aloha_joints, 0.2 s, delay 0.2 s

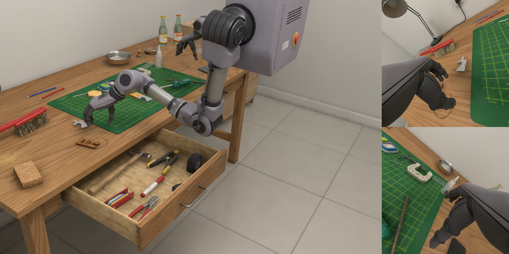R joints 23 24 89 24 -76 0, 592 -424 879, 0 0 -100, 100 0 0, 96, tips 15 -12 123, 26 105 124, 5 106 125, -16 106 122, -40 102 103. L joints 5 -8 104 -30 -71 33, 505 296 827, 10 4 -99, -82 -57 -11, 54, tips 15 -13 124, 24 -81 125, 5 -81 125, -14 -82 121, -35 -82 110. Torso joints 433. Base. Camera -475 1181 1555, 46 -73 -50, -83 -56 5
[0.084, -0.134, 1.810, -0.525, -1.242, 0.581, 0.56, 0.015, -0.013, 0.124, 0.024, -0.081, 0.125, 0.005, -0.081, 0.125, -0.014, -0.082, 0.121, -0.035, -0.082, 0.110, 0.408, 0.418, 1.561, 0.418, -1.323, -0.005, 1.00, 0.015, -0.012, 0.123, 0.026, 0.105, 0.124, 0.005, 0.106, 0.125, -0.016, 0.106, 0.122, -0.040, 0.102, 0.103, 0.433, 0.000, 0.000, 0.000]

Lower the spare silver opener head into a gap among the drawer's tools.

[0.336, -0.131, 1.460, -0.660, -1.357, 0.899, 0.56, 0.015, -0.012, 0.125, 0.024, -0.082, 0.126, 0.005, -0.081, 0.125, -0.014, -0.082, 0.121, -0.036, -0.082, 0.110, 0.408, 0.419, 1.561, 0.420, -1.324, -0.004, 1.00, 0.015, -0.012, 0.123, 0.026, 0.105, 0.124, 0.005, 0.106, 0.125, -0.016, 0.106, 0.122, -0.040, 0.102, 0.103, 0.433, 0.000, 0.000, 0.000]
